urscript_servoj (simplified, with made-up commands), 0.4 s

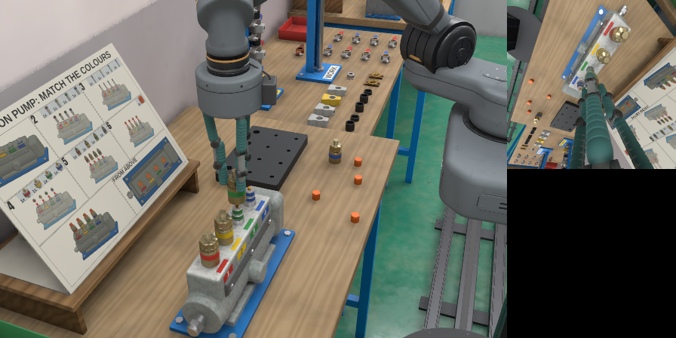R joints 26 -75 36 77 -23 79 -138, 483 247 984, 0 -1 -100, 27 96 -1, 26. Torso joints 750. Base. Camera 182 950 1512, 30 -78 -56, -94 -34 -3
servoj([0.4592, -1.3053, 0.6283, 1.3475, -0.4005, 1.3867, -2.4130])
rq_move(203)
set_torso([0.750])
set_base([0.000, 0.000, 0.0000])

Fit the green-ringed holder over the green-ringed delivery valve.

servoj([0.4721, -1.3124, 0.6313, 1.3543, -0.3834, 1.3651, -2.4167])
rq_move(219)
set_base([0.000, 0.000, -0.0001])
